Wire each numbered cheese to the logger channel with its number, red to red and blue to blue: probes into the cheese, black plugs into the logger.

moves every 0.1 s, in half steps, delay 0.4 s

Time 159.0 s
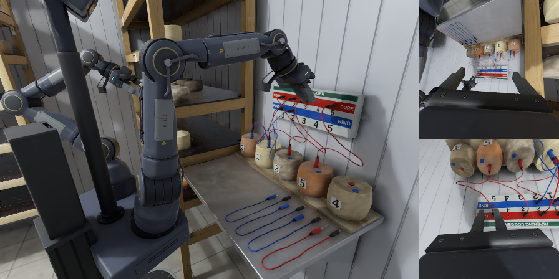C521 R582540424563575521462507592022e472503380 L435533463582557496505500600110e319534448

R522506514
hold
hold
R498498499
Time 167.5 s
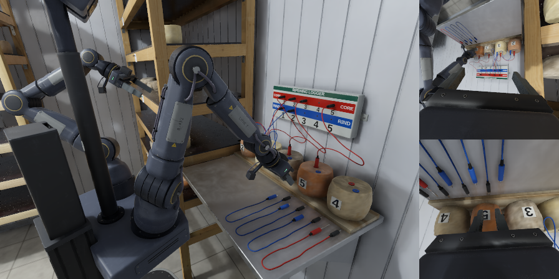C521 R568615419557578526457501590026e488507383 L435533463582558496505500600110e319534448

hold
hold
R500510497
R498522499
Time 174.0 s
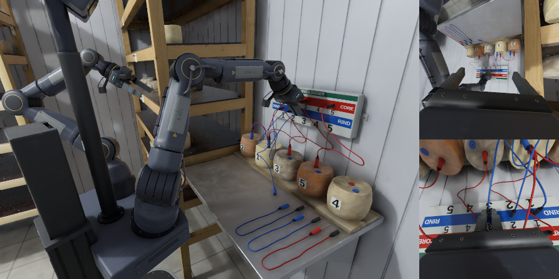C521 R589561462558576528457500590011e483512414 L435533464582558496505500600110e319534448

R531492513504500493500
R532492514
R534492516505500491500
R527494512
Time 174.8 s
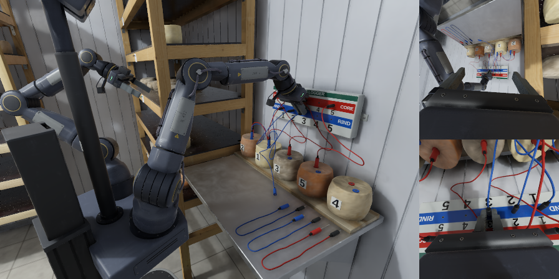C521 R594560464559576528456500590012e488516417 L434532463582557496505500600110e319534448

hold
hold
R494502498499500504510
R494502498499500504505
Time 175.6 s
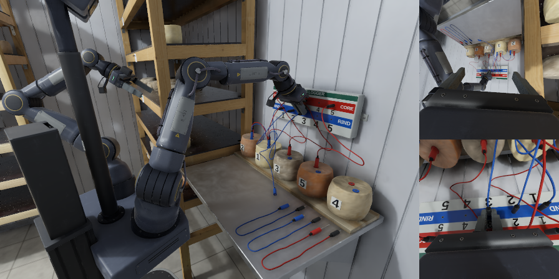C521 R593560464559575529456500590011e486515417 L435533464582558496505500600110e319534448

hold
R501500498499500502485
R498498499
hold
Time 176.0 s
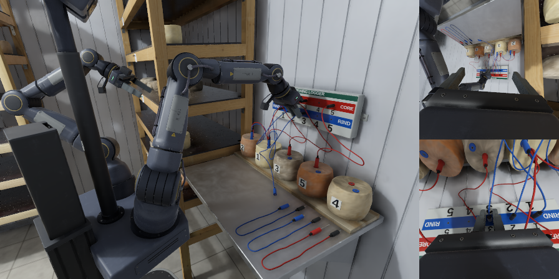C521 R587563461559576528456500590016e481512414 L435533463582557496505500600110e319534448

hold
R500498500
R510496503503500497500
R521494510504500495500
R531494513504500493500
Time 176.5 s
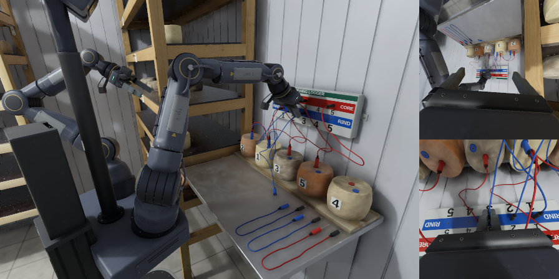C521 R587563461558576528456501590006e481512414 L435533464582558496505500600110e319534448

R538494517
R538492517505500491500
R534492516
R523494509505500491500
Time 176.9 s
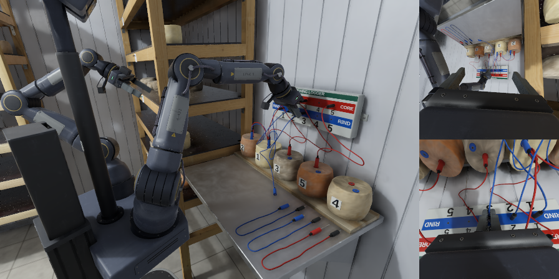C521 R588563461558576528457500590006e482512414 L434532463582557496505500600110e319534448

R512496505502500494500
R501498498503500497500
R495500496501500498500
R493500496
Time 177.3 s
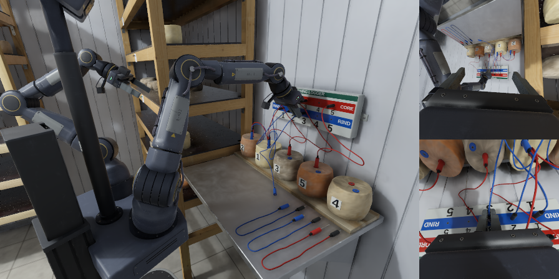C521 R588563461558577528457500590007e484513415 L434532463582557496505500600110e319534449

hold
hold
hold
R495498496499500502512
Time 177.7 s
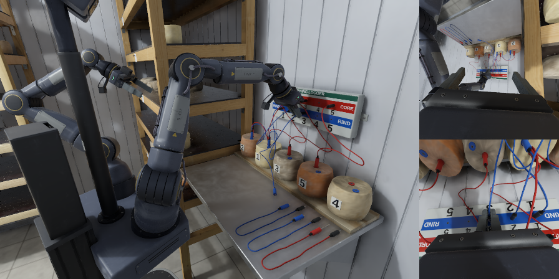C521 R588563461559576528457500590007e482512414 L435533464582558496505500600110e320534449

hold
hold
hold
hold
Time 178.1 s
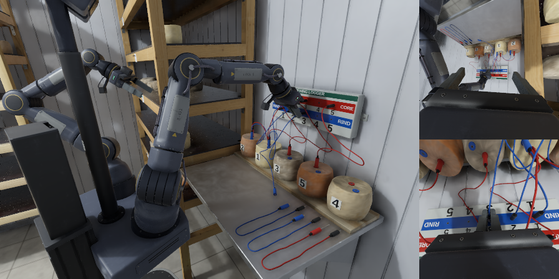C521 R588563461559576528457500590007e481512414 L435533464582558496505500600110e320534448

hold
R490488494
R476476488500498500508
R454468471493492502500
R435472456484486507500
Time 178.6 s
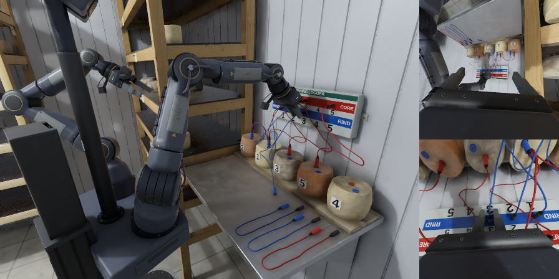C521 R587563461558576528457500590019e481512414 L435533464582558496505500600110e319534448

R420490440473476514500e462474446
R415516430463468519500
R413534426458462519500
R422546428456462521500
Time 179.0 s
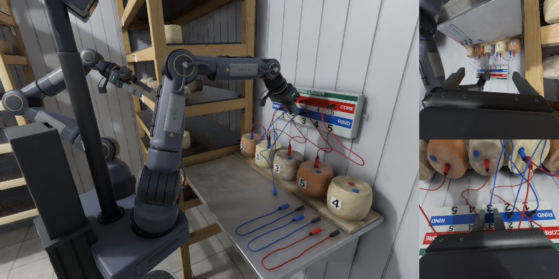C521 R581558457557578527454503588025e478509410 L435533464582558496505500600110e319534448

R437568436458458525500
R459586449461458527500
R481602463467458527500
R502604476474464525500e547522553
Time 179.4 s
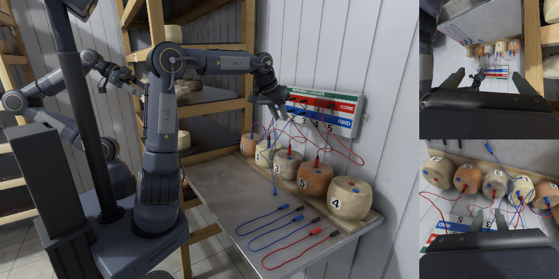C521 R564562444542589517433517573027e471504398 L435533464582558496505500600110e319534448

R511608481476466525500e555530565
R512604486478468523500e558536565
R510602485480470520500e557538556
R509598487484472518500e554540551
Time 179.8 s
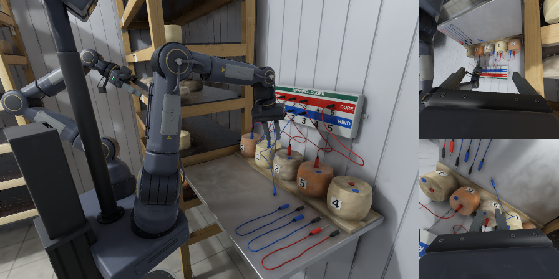C521 R557580434522598502413519545027e475505396 L435533463582557496505500600110e319534448

R506584490488478514500
R505568494491484511500
R501560496494488508500
R501558496495492506500
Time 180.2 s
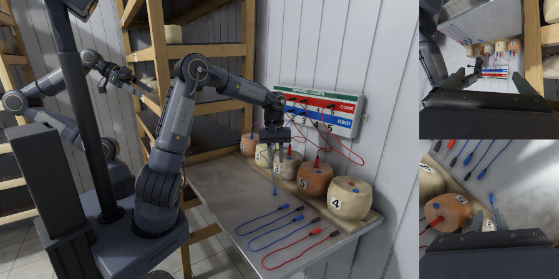C521 R559602431507599490403509522027e487512409 L435533464582558496505500600110e319534448

R498548496497494503500
R497538497497496503500
R498520499
hold
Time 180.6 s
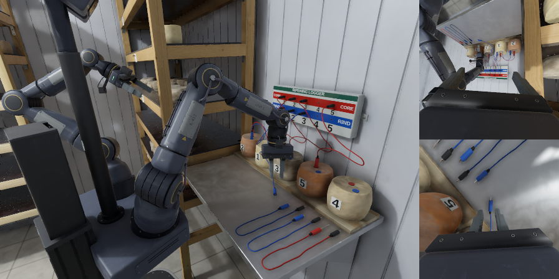C521 R560617430500599484401502510027e495519417 L435533464582558496505500600110e319534448

hold
R498498499
R498500499
R498510499
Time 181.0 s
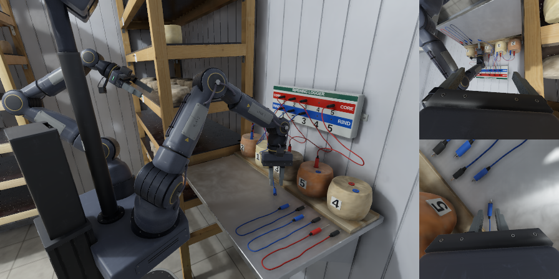C521 R560624430499598483400500508027e499523420 L435533464582558496505500600110e319534448

R498522499
R498532499
R498534496500498500500
R498532496
R497528497e507514514
